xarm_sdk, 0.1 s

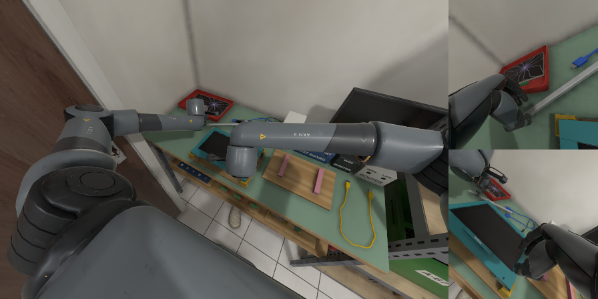R 440 121 125, 11 1 -99, 99 10 11, 28, tips 17 25 124, 26 70 125, 6 69 125, -13 40 67. L 656 432 42, 10 6 -99, -87 -47 -11, 27, tips 16 -25 123, 25 -68 124, 6 -69 124, -13 -40 67. Base. Camera 118 35 606, 56 28 -78, 46 -89 0
right.set_servo_cartesian([440.2, 120.9, 125.2, 173.5, -0.1, 96.0])
right.set_gripper_position(247)
right.move_thumb(17.2, 24.9, 123.9)
right.move_index(25.6, 69.6, 125.0)
right.move_middle(5.6, 69.0, 124.8)
right.move_ring(-13.1, 40.2, 66.9)
left.set_servo_cartesian([655.5, 432.0, 41.6, -173.5, 0.3, -61.5])
left.set_gripper_position(235)
left.move_thumb(16.5, -25.5, 123.4)
left.move_index(25.5, -68.4, 124.4)
left.move_middle(5.6, -68.6, 124.2)
left.move_ring(-13.1, -40.1, 66.7)
base.move(0.0, 0.0, 0.0)

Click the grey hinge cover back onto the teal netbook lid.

right.set_servo_cartesian([440.3, 121.1, 125.1, 173.5, -0.1, 96.0])
right.move_thumb(16.8, 25.4, 123.3)
right.move_index(25.5, 69.5, 125.0)
right.move_middle(5.6, 69.2, 124.9)
right.move_ring(-13.1, 40.2, 67.4)
left.set_servo_cartesian([654.3, 434.5, 26.8, -173.6, 0.3, -61.5])
left.set_gripper_position(236)
left.move_thumb(16.5, -25.3, 123.4)
left.move_index(25.4, -68.5, 124.4)
left.move_ring(-13.1, -40.1, 66.8)
